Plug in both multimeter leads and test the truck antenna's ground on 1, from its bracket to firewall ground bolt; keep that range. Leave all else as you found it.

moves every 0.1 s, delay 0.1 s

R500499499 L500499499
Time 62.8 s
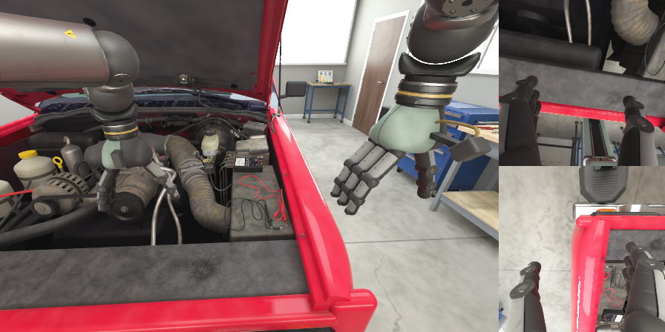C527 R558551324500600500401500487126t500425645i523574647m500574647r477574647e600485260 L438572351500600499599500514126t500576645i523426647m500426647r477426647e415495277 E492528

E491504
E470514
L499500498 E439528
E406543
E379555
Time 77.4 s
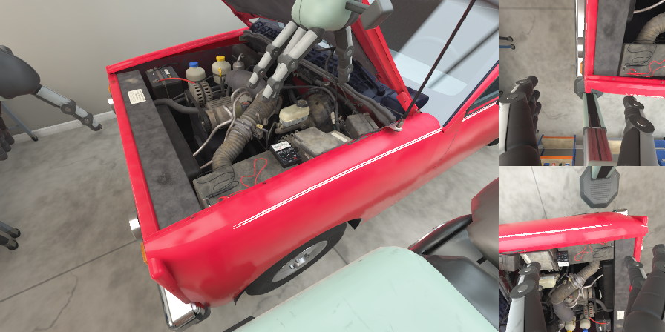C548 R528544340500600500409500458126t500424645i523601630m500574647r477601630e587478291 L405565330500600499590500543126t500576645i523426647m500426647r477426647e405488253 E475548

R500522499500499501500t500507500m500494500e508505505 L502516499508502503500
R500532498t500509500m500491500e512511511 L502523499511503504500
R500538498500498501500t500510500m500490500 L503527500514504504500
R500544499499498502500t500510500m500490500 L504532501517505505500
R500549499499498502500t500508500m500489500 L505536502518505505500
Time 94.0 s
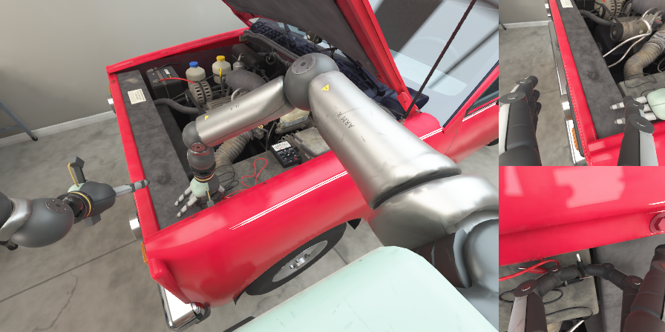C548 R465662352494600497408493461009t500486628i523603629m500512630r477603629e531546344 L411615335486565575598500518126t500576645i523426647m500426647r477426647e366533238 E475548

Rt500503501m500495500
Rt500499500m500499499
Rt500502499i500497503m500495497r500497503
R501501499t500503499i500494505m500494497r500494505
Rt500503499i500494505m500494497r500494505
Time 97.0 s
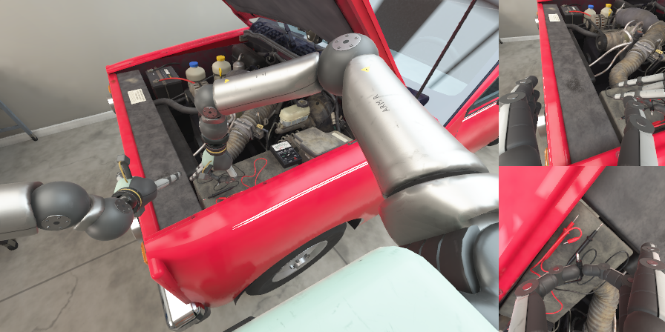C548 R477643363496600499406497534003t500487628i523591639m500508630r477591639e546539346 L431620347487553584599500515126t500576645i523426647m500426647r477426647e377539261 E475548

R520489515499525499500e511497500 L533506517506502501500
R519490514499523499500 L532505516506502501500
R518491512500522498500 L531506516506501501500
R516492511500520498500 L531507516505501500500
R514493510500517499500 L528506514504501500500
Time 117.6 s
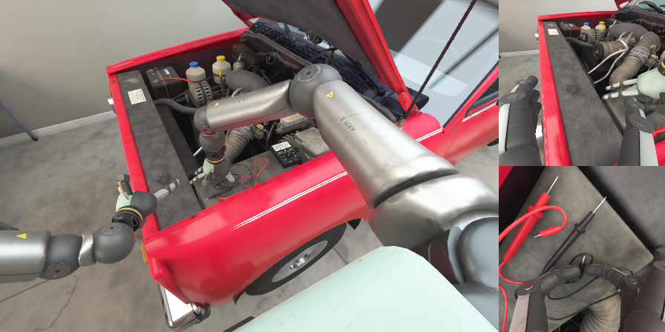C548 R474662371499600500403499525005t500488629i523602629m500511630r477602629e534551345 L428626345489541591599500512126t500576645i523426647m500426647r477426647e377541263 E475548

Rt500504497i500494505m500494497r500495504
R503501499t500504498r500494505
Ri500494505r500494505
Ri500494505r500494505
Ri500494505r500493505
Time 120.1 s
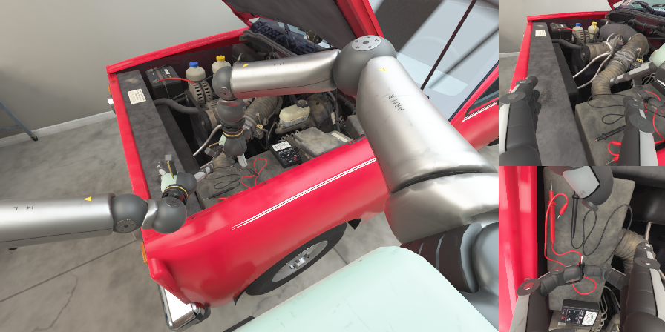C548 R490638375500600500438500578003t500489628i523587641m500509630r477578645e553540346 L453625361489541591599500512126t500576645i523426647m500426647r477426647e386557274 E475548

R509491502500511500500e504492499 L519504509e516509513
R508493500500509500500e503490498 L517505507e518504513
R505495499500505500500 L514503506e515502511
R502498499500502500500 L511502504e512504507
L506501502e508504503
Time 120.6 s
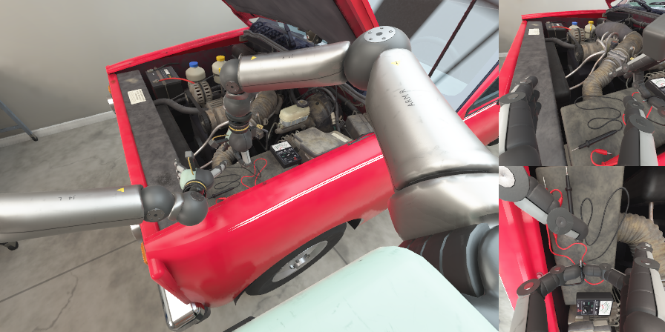C548 R494635376500600500451500587003t500489628i523587641m500509630r477578645e556537346 L462628366489540591599500512126t500576645i523426647m500426647r477426647e395562281 E475548

L502501500e503503501
Le502501500
hold
hold
hold
hold
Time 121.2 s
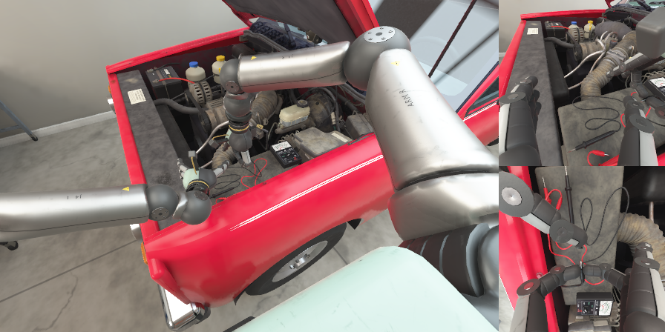C548 R494635376500600500451500587003t500489628i523587641m500509630r477578645e556537346 L463629366489541591599500512126t500576645i523426647m500426647r477426647e397563282 E475548

R499499498 L498498499
hold
L499499498
hold
hold
L490497492499499500500
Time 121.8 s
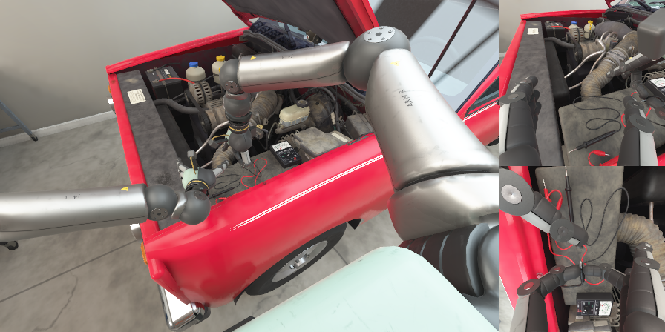C548 R494635376500600500451500587003t500489628i523587641m500509630r477578645e556537346 L463628366489541591599500512126t500576645i523426647m500426647r477426647e396563281 E475548

L479495485498499500500
L469493480497499500500
R498499497 L464492476497499499500
R495500496501497500500 L459491473496499499500
R491503496501493500500 L456491472496499500500
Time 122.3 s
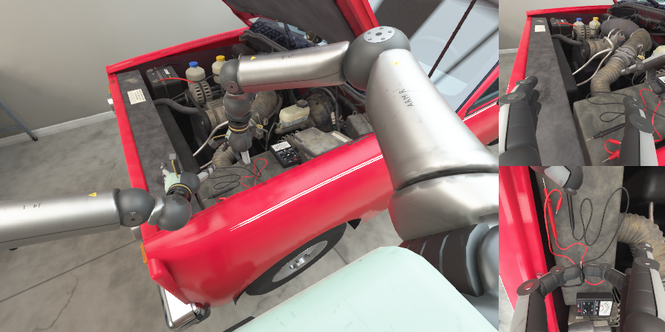C548 R493635376500600500451500587003t500489628i523587641m500509630r477578645e556537346 L449626357488545589599500513126t500576645i523426647m500426647r477426647e382559269 E475548

R487505495500490500500 L457492472496499500500
R484507494500489500500 L462492475496499499500
R482508494500487500500 L466493479497499500500
R480509493501485500500 L472494482497499500500
R479509493501484500500 L478495485
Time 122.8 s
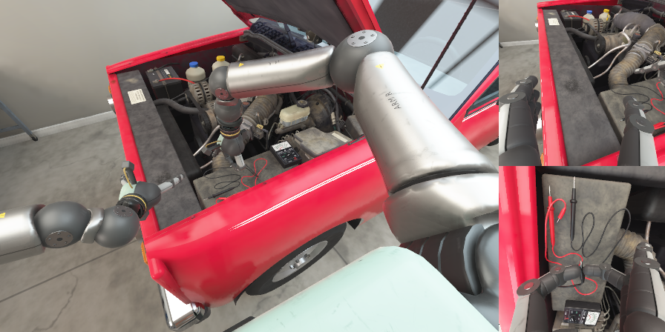C548 R486638374500600500436500577003t500489628i523587641m500509630r477578645e549538346 L429622345487551585599500515126t500576645i523426647m500426647r477426647e370553252 E475548

R480510492500485500500 L483496488498500500500
R480510493500485500500e474503497 L491497493499500500500
R481511493501484500500
R481512493501484501500
R483514493501484501500
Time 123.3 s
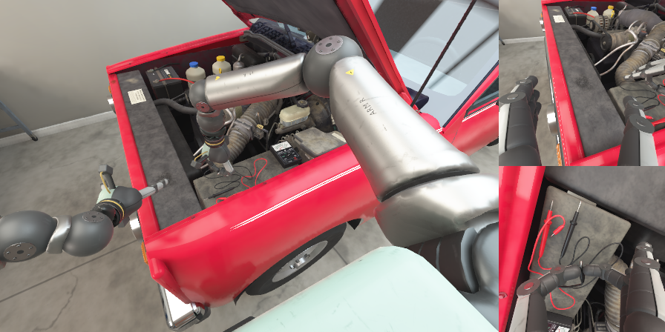C548 R473645371500600501414500552003t500489628i523587641m500509630r477578645e536541345 L422621340487553584599500515126t500576645i523426647m500426647r477426647e365551243 E475548

R484514494501484502500
R486515494501485503500
R487515494501486503500
R490513496501488502500
R491512496501490502500
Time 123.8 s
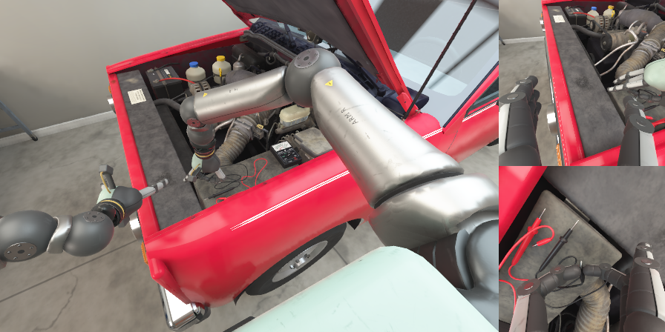C548 R465653368496600501403496526003t500489628i523587641m500509630r477578645e529545344 L422621340487553584599500515126t500576645i523426647m500426647r477426647e365551243 E475548

R492511496501491502500
R494508497500492502500
R496505497500494502500
R499503498
hold
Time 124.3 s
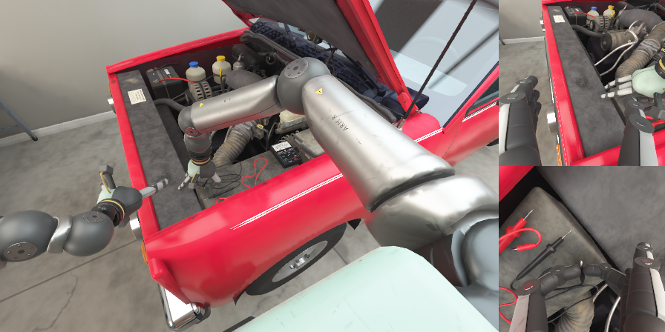C548 R461658366493600501401493511003t500489628i523587641m500509630r477578645e527548343 L422621340487553584599500515126t500576645i523426647m500426647r477426647e365551243 E475548

R501499499500500500500
hold
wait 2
R502499500
R503499500 L502500500
hold
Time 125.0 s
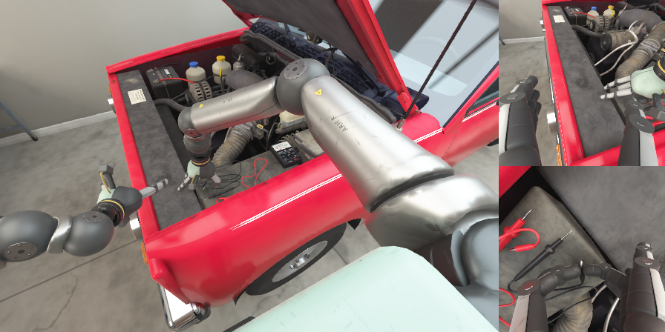C548 R461659367493600501401493511003t500489628i523587641m500509630r477578645e527548343 L422621341487553584599500515126t500576645i523426647m500426647r477426647e365551243 E475548

L502499499
hold
hold
R501501499
R501503498500499500500
R501504498
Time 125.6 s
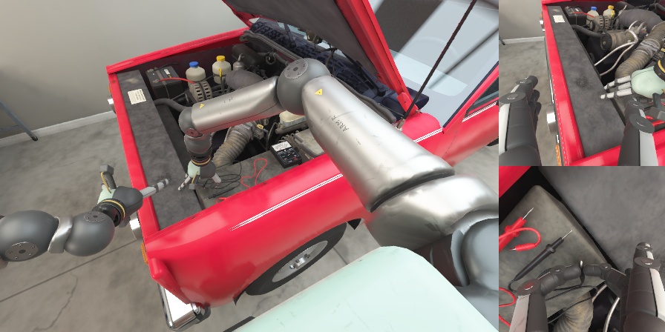C548 R461659367493600501401493511003t500489628i523587641m500509630r477578645e527549343 L422621340487553584599500515126t500576645i523426647m500426647r477426647e365551244 E475548

R501504499
R501504500
R501504500
R501503499
R501503499e495502498
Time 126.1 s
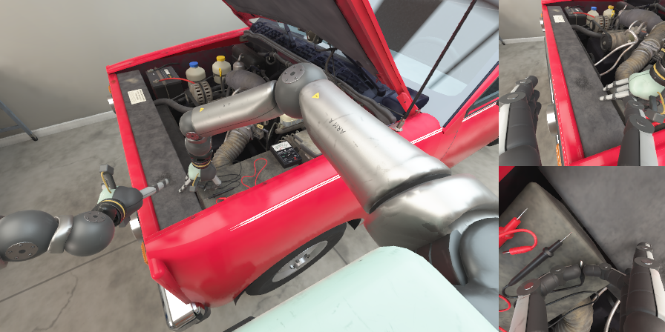C548 R461662367493600501401493510003t500489628i523587641m500509630r477578645e526550343 L422621340487553584599500515126t500576645i523426647m500426647r477426647e365551243 E475548

R501499499e497502499
hold
hold
R502499499
hold
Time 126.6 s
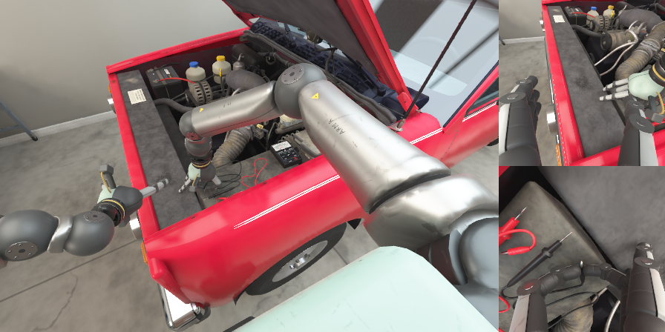C548 R460662367493600501401493510002t500489628i523587641m500509630r477578645e526550343 L422621341487553584599500515126t500576645i523426647m500426647r477426647e366551243 E475548

hold
R501498498t500502499i500501499m500497498
R501498498499501500500t500501500i500501500m500499500
Rt500499500i500501500m500501500
R502499500500500500500
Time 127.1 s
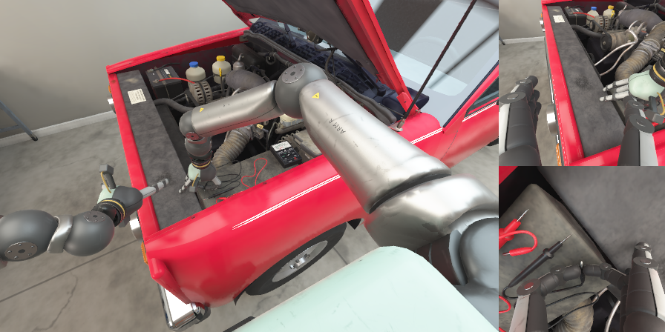C548 R461661366493600500401493511003t500489628i523586642m500510630r477578645e526550343 L422621341487553584599500515126t500576645i523426647m500426647r477426647e365551244 E475548

R502498501t500498500m500501500
R502498503t500497500i500504498m500503500r500506497
R502498504t500496500i500510493m500504500r500514492
R502498504t500496501i500508495m500503501r500517490
R501499503i500511492m500502501r500513491
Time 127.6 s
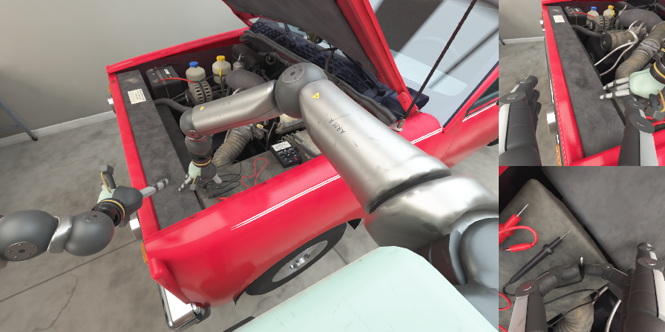C548 R461661368493600500401493511008t500487628i523590640m500512630r477583643e526550343 L422621340487553584599500515126t500576645i523426647m500426647r477426647e365551243 E475548

R501499501r500512491
Ri500507494r500509493
hold
Ri500503497
R501501500
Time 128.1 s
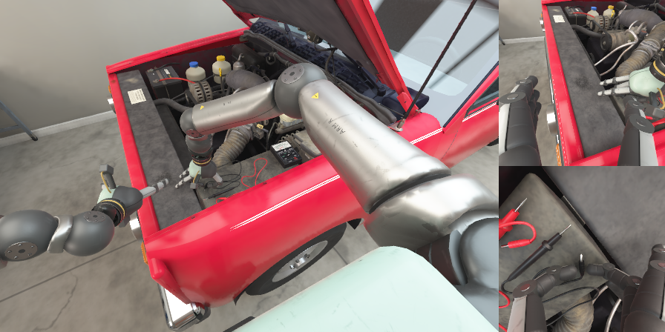C548 R461661369493600500401493511012t500484629i523601630m500514631r477602630e526550343 L422621340487553584599500515126t500576645i523426647m500426647r477426647e365551243 E475548

R501504500i500501499
hold
R502502499t500502500m500498500
Rt500505500m500495500
R501501499m500495500
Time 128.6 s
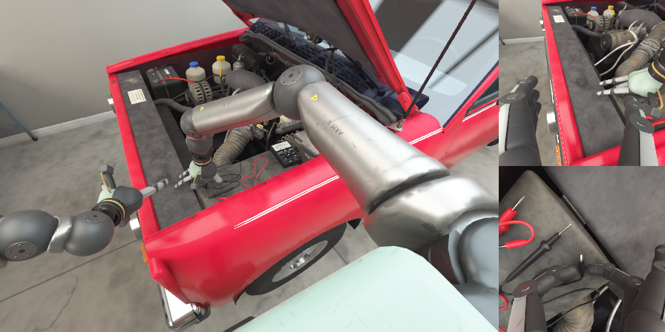C548 R461662369493600501401493511011t500485628i523603629m500513631r477602629e526551343 L422621341487553584599500515126t500576645i523426647m500426647r477426647e365551244 E475548

Rm500495500
Rt500503501m500495500
Rt500499500i500499501m500497498
Rt500502499i500495504m500494497r500496503
R501501499t500503498i500494505m500494496r500494505
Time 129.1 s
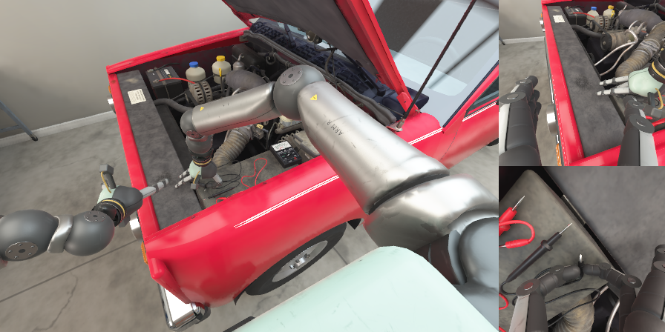C548 R461662369493600501401493511003t500488628i523602629m500509631r477602629e526551343 L422621341487553584599500515126t500576645i523426647m500426647r477426647e365551244 E475548

Rt500503499i500494505r500494505
Ri500494505r500494505
Ri500494505r500494505
Ri500493505r500494504
hold
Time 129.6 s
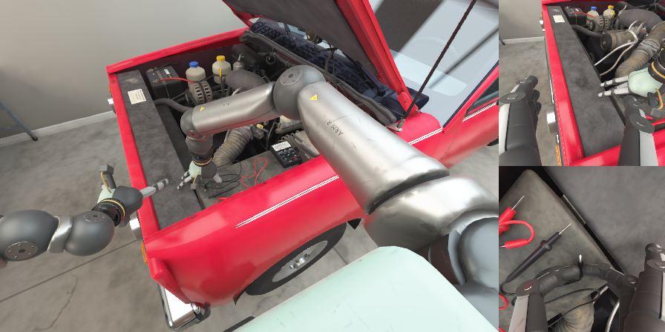C548 R461662369493600501401493511003t500488628i523593637m500508630r477594637e526551343 L422621341487553584599500515126t500576645i523426647m500426647r477426647e365551244 E475548

R501500499i500498501r500499500
R501497499i500498501r500497502
R501493499i500498501r500496502
R501487499i500497502
R502482499 L502499499
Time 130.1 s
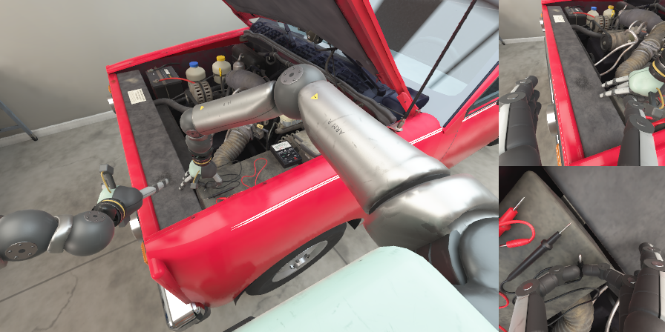C548 R461661369493600500401493511003t500488629i523588640m500508630r477588640e526550343 L422621341487553584599500515126t500576645i523426647m500426647r477426647e366551243 E475548

R504478499 L507499502501500500500
R507478500500502500500 L513500507
R513480502500510500500 L519502511502501501500
R521483504499518499500 L522502512503501501500
R526484505499522499500e520493504 L526502514503501501500
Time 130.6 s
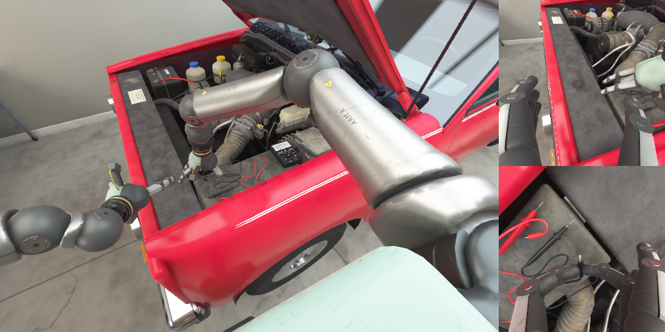C548 R464650370493600501402493517003t500488629i523586641m500508630r477586641e532544345 L426621344487551585599500515126t500576645i523426647m500426647r477426647e368552249 E475548

R528485506499523499500e519492503 L528502516503501500500
R528486505499522498500 L529502516504501500500
R527486504499522498500 L529503516504501501500
R526486505499522499500 L529503517504501501500
R526488505498521499500 L528503517504501500500
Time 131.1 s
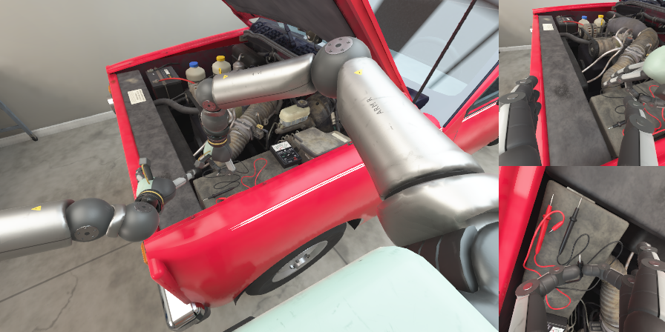C548 R479642373497600502420496560003t500488629i523586641m500508630r477586641e546540346 L442623354488545588599500513126t500576645i523426647m500426647r477426647e379557267 E475548

R524488504499519499500 L528503516504501500500
R521489503499517499500 L527503515
R518490503499514499500 L524504512502500500500
R514491502499512499500 L521505510501500500500
R512493501500510499500 L519505509
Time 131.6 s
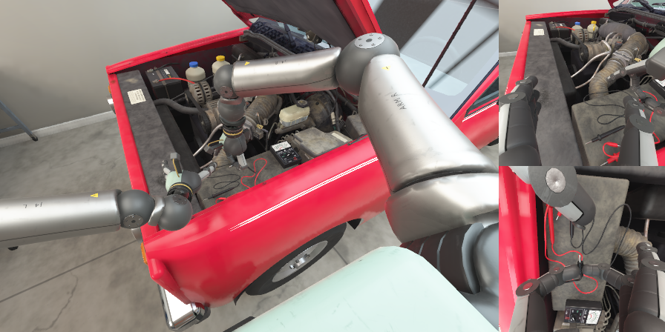C548 R490636376498600500443499582003t500488629i523586641m500508630r477586641e555539346 L456626362489541591599500512126t500576645i523426647m500426647r477426647e391561277 E475548

R509495501500508499500 L516505507
R505496500500505499500 L513503505
L510502504
R499499498 L504501501
hold
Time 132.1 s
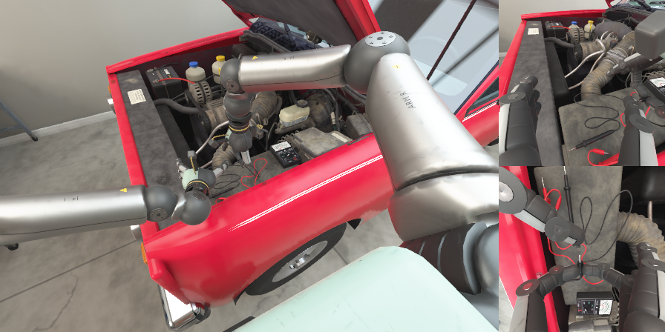C548 R494635376500600500452500588003t500488629i523586641m500508630r477586641e557539346 L463628366489541591599500512126t500576645i523426647m500426647r477426647e396565281 E475548

hold
L500499499
L500499499
hold
R499499498
L499499498
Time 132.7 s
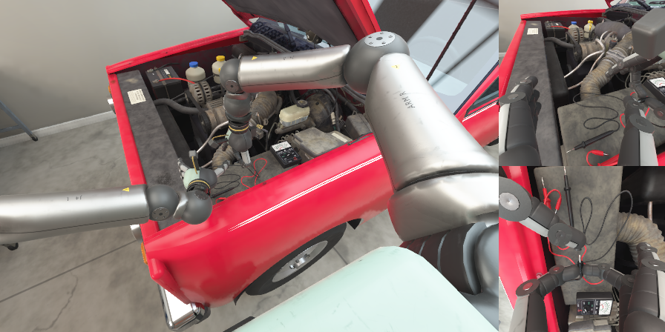C548 R494635376500600500452500588003t500488629i523586641m500508630r477586641e557539346 L464628366489541591599500512126t500576645i523426647m500426647r477426647e396565281 E475548

R499499498
L499499498
hold
hold
L502499500
L504499501
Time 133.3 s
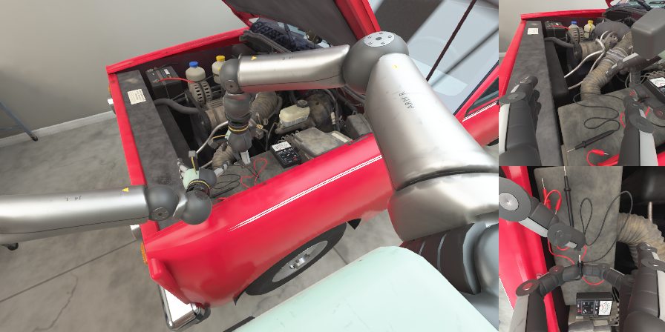C548 R493635376500600500452500588003t500488629i523586641m500508630r477586641e557539346 L464628366489541591599500512126t500576645i523426647m500426647r477426647e397565281 E475548

L506500502
L507501502
L508501503
L509500504e510500507
Re496499500 L508501503
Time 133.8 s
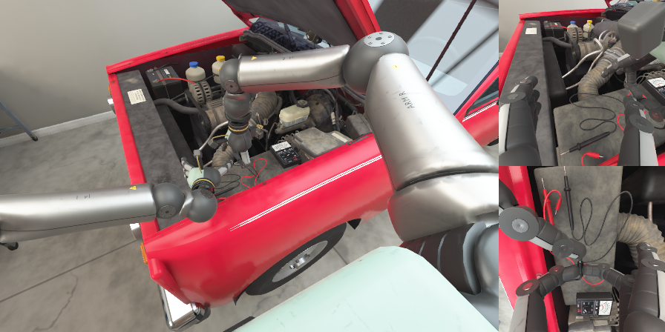C548 R493635376500600500452500588003t500488629i523586641m500508630r477586641e557539346 L467629369489541591599500512126t500576645i523426647m500426647r477426647e401566284 E475548

L506503502
L502506500
L499508498
Rt500504498i500499500r500498501 L498509498
Ri500498501m500494497r500496503 L500508498
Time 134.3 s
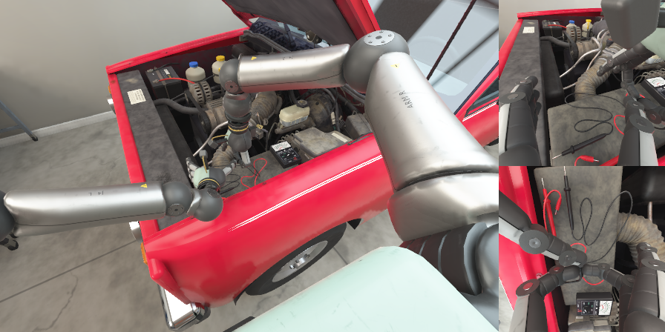C548 R493635376500600500452500588003t500488629i523586641m500508630r477586641e556538346 L469632370489541591599500512126t500576645i523426647m500426647r477426647e403566285 E475548

Ri500497502r500494503 L502507499
Ri500495502r500494503 L502505499
L502504499
L501503499
Ri500497501r500498501
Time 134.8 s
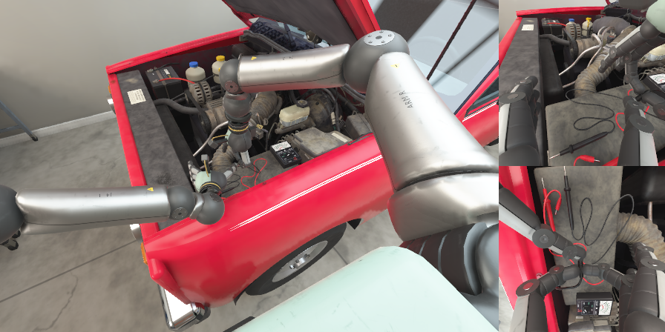C548 R493635376500600500452500588002t500488629i523581644m500508631r477579644e556538346 L470636370489541591599500512126t500576645i523426647m500426647r477426647e405566286 E475548

hold
L496499496
L491499494
L488498493
L487498492
